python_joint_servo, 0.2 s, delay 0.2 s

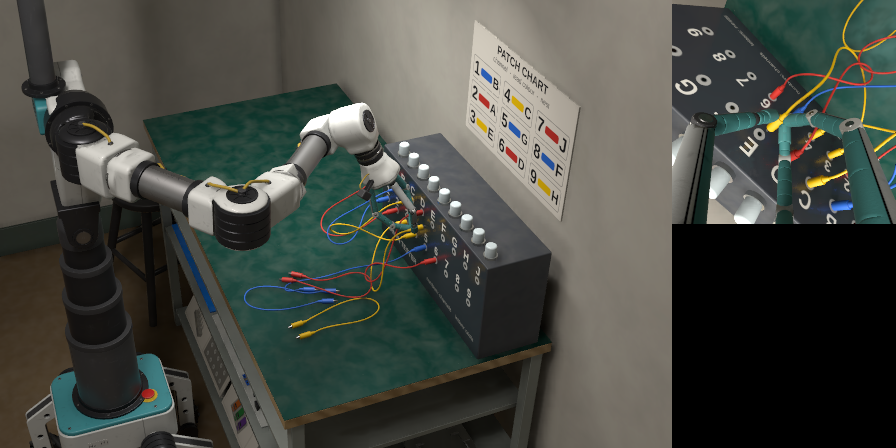R joints 91 58 -92 109 64 -80 -51, 679 -345 197, 41 -15 -90, -19 95 -25, 5, tips 0 -13 198, 2 4 197, -6 5 199. Torso joints 365. Base. Camera -80 -1931 1489, 28 76 -59, 94 -35 0
arm.servo_j([1.587, 1.016, -1.606, 1.897, 1.110, -1.389, -0.891])
arm.gripper.move(0.005)
arm.move_thumb(0.000, -0.013, 0.198)
arm.move_index(0.002, 0.004, 0.197)
arm.move_middle(-0.006, 0.005, 0.199)
torso.move(0.365)
base.move(0.000, 0.000, 0.000)

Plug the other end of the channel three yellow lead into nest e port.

arm.servo_j([1.587, 1.004, -1.601, 1.870, 1.115, -1.387, -0.886])
arm.gripper.move(0.011)
arm.move_thumb(0.000, 0.005, 0.191)
arm.move_index(-0.013, -0.008, 0.188)
arm.move_middle(0.014, -0.009, 0.188)
